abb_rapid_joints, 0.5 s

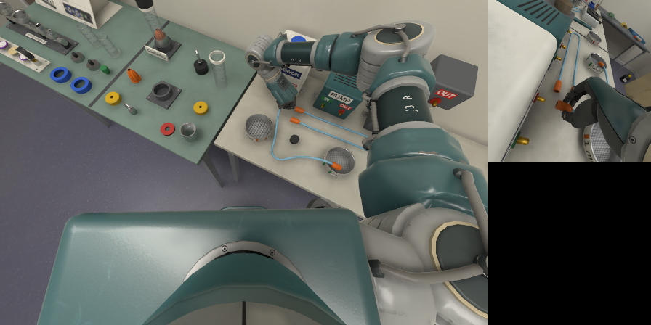R joints 80 22 -111 72 -98 101 3, 540 -163 52, 11 -6 -99, -60 -80 -1, 13, tips 15 32 124, 23 60 126, 6 60 125, -10 43 56, -22 42 51. Torso joints 748. Base. Camera 106 -4 640, 31 0 -95, -2 -100 0
MoveAbsJ [80.4,21.7,-110.9,72.5,-97.5,100.5,3.2], vmax, fine, tool0;
g_MoveTo 13.0;
Set_thumb [15.0,31.9,124.5];
Set_index [23.2,59.9,126.3];
Set_middle [6.0,59.9,124.8];
Set_ring [-10.1,43.4,55.6];
Set_little [-21.7,41.7,50.6];
Set_torso [747.8];
Set_base [0.0,0.0,0.0];

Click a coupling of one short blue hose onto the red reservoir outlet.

MoveAbsJ [80.6,21.1,-111.3,70.4,-98.1,100.4,0.8], vmax, fine, tool0;
g_MoveTo 0.4;
Set_thumb [18.5,55.9,115.5];
Set_index [20.7,44.5,120.3];
Set_middle [5.4,51.5,121.0];
Set_ring [-10.2,43.7,55.4];
Set_little [-21.3,41.7,50.5];
Set_base [0.0,0.1,0.0];
